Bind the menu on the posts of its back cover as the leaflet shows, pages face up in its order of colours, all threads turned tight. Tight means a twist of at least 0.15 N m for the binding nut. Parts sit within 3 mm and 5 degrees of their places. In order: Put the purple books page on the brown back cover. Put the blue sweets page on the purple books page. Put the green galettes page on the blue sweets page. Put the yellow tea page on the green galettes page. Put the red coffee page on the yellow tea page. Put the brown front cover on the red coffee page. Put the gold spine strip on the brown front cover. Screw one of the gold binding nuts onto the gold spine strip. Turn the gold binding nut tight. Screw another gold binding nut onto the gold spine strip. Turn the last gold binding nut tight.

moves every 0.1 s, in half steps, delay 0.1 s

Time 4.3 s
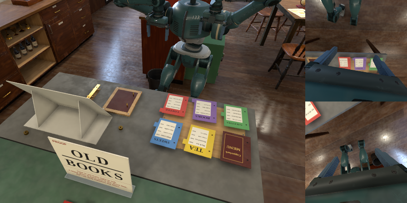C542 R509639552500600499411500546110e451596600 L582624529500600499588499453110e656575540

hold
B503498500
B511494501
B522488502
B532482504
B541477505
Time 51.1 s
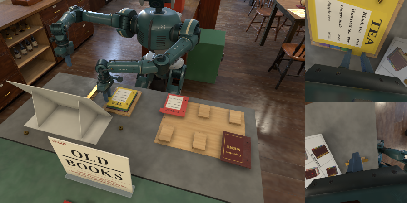C542 R379662510500600500529500596000e380615585 L436696475499600500472500404029e511642481

hold
L500502500500500500500
hold
hold
hold
L503478500
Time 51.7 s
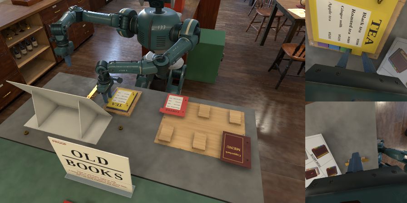C542 R379662510500600500529500596000e380615585 L436697475499600500472500404040e511643481

L507456498500500500504
L522454494e523474478
L544464489
L569480483
L586494476
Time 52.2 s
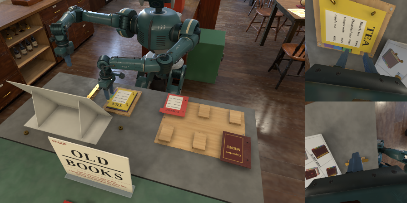C542 R379662510500600500529500596000e380615585 L441688473499600500472500404044e516638476

L596502475
L597504476
L596504475e595504472
L596504475e594502479
L597502476e597498485
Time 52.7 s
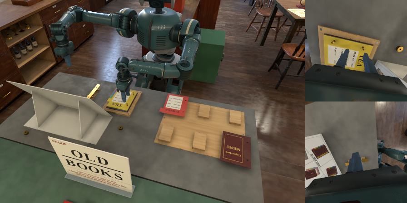C542 R379662510500600500529500596000e380615585 L466688467499600500472499404044e541641465

L597502476
L600502473
L603506473
L598510475501500501500
L591512476
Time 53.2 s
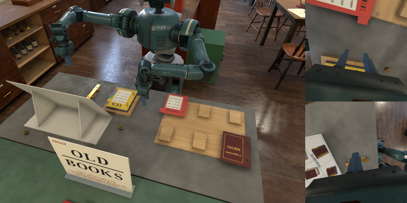C542 R379662510500600500529500596000e380615585 L494688460499600499472499404044e569641464

L573512481
L552510486
L529506492
L514502497
hold
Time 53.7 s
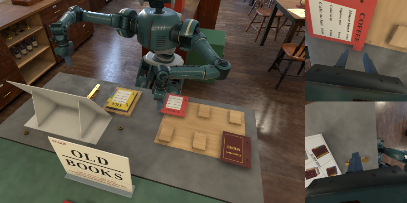C542 R379662510500600500529500596000e380615585 L511691455498600500472499404044e586641468

hold
hold
hold
L494522500500498500500
L492542500
L496536499
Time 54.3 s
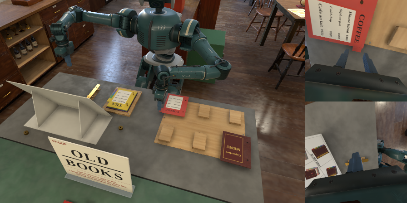C542 R379662510500600500529500596000e380615585 L511693455498600500473499404044e586642468

L503518497499498499500
L504508498
L501504501500500500500
hold
hold
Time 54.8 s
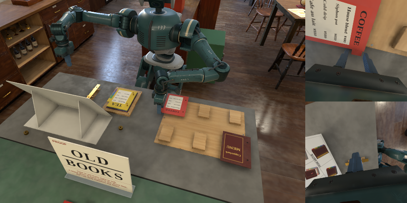C542 R379662510500600500529500596000e380615585 L511698455499600500474499404044e585645469

L500498500500500500460
L500498500500500500460
L500500500500500500460
L500500500500500500466
hold
hold
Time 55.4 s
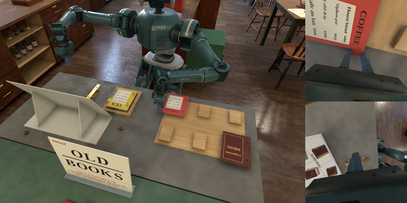C542 R379662510500600500529500596000e380615585 L511698455499600500474499404029e585644469

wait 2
L497480500
L487460499e493478493
L459462503
L429474505
L407486505
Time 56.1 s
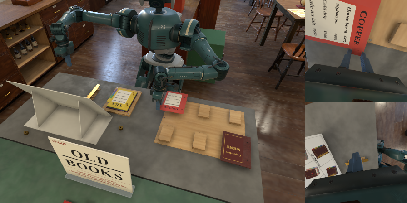C542 R380662510500600500529500596000e380615585 L507692455498600500474499404029e582642467

L397490507500502500500
L393492509
L393492509
L393494511
L394498513499502501500e399488514
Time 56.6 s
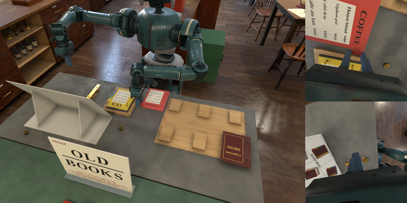C542 R379662510500600500529500596000e380615585 L479689457499600500473500404029e554642464

L394500516
L394500518
L396502523
L400504524
L416504522
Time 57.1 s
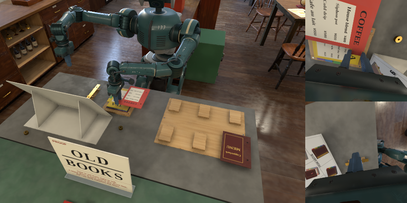C542 R379662510500600500529500596000e380615585 L450689462499600501472500404029e525639471

L437504517
L461502510
L483502503
L494500500
hold
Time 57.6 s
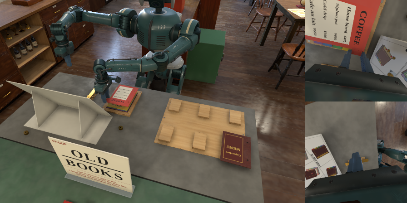C542 R379662510500600500529500596000e380615585 L435690466499600500472500404029e509638481

hold
hold
L497504500499500499500
L490506502
L490506502
L496506502
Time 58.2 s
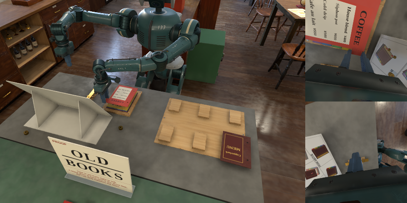C542 R380662510500600500529500596000e380615585 L434691466499600499472499404029e508638483

L499506501
L500506500
L500508500
L500508500
L500506500
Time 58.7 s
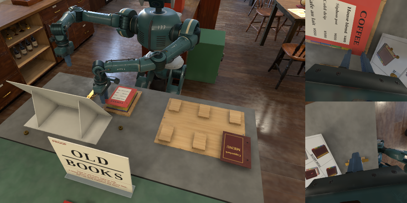C542 R379662510500600500529500596000e380615585 L433692467499600500472499404029e507639484

hold
L500500500500498500500
L500500500
hold
hold
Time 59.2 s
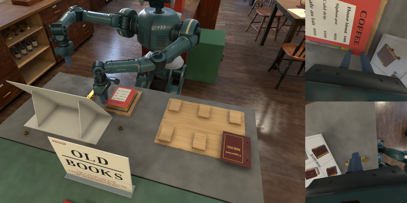C542 R379662510500600500529500596000e380615585 L433693467499600499473499404029e507639484

L500508500
L500516500
L501514501
L500508500500500500511
hold
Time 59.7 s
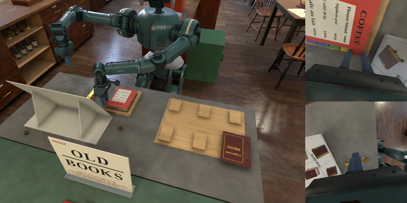C542 R379662510500600500529500596000e380615585 L433696467499600500473499404029e507641484

L500500500
hold
hold
hold
R508500524 L500478500
R514500546 L500452500
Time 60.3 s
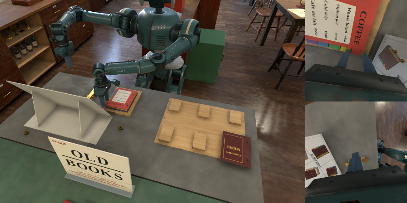C542 R380662510500600500529500596000e380615585 L433696467499600500473499404040e507641484

R514498552 L500432500e500462494
R514500546 L500426500e498454496
R509500531 L501436499
R503500514 L500450500
L500470500
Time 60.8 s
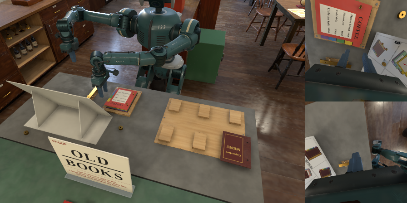C542 R383662522500600500529500596000e379618596 L434678467499600499473499404040e507632483

R500500500 L499486499
hold
L500500500
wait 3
B501503503
B504508509
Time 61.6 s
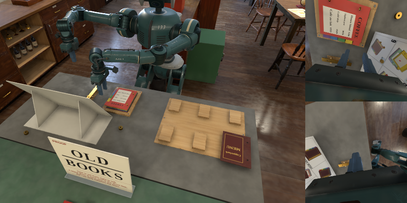C542 R383662522500600500529500596000e379618596 L433675467499600500473499404040e506630483

B508514516
B511519523
B514524528
B516528532
B517531536
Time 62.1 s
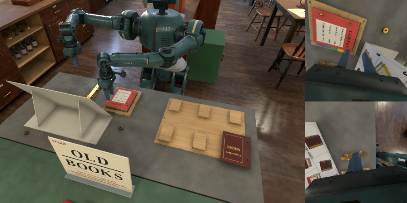C542 R392662505500600500522500598000e384618580 L447675454499600499479499402040e518630475

B518534539
B520536541
B520536542
B519535542
B519534541
